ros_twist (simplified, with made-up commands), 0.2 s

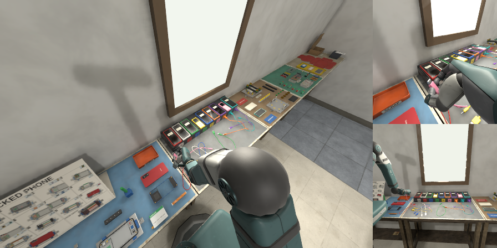R 132 534 149, -40 59 -71, 82 58 2, 5, tips 20 30 106, 19 56 108, 6 45 62. Base. Head 52 50. Camera -16 234 825, 40 51 -77, 79 -62 0

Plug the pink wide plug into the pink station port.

twist: {linear: {x: 0.000, y: 0.000, z: 0.000}, angular: {x: 0.00, y: 0.00, z: 0.00}}
gripper: {position: 0.000}
thumb: {thumb_x: 0.000, thumb_y: 0.000, thumb_z: 0.000}
index: {index_x: 0.000, index_y: 0.000, index_z: 0.000}
middle: {middle_x: 0.000, middle_y: 0.000, middle_z: 0.000}
cmd_vel: {linear: {x: -0.029, y: 0.000}, angular: {z: 0.00}}
head: {pan: 0.00, tilt: 0.00}
